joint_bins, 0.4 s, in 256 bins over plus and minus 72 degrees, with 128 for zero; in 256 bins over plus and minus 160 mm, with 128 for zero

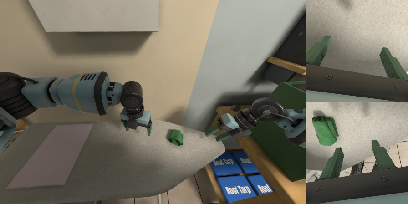R joints 89 71 -75 116 -79 68 -133, 425 -265 973, 5 47 -88, -9 -88 -47, 54. L joints 117 27 -100 109 92 -82 70, 435 79 988, 4 0 -100, -21 -98 -1, 94. Torso joints 464. Base. Head 2 40. Camera 161 2 1392, 76 2 -65, 3 -100 0

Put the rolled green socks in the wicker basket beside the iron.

143 125 124 136 109 170 146 140 125 97 128 104 127 129 152 243 129 128 128 128 128 128
